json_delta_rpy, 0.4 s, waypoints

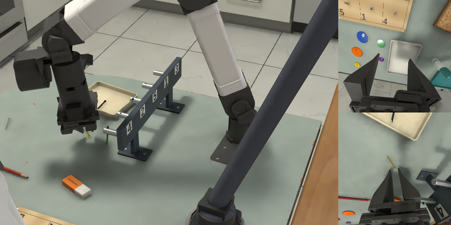R 356 -156 27, -9 -5 -99, -85 -51 10, 18. L 397 294 109, -3 -9 -100, -3 100 -9, 75. Camera -222 607 727, 37 -73 -58, -90 -44 -1

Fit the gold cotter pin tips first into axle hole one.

{"right": {"position": {"x": -0.4, "y": 0.8, "z": -9.3}, "rotation": {"roll": -0.4, "pitch": 1.0, "yaw": 0.2}}, "left": {"position": {"x": 0.0, "y": -0.1, "z": 0.0}}}
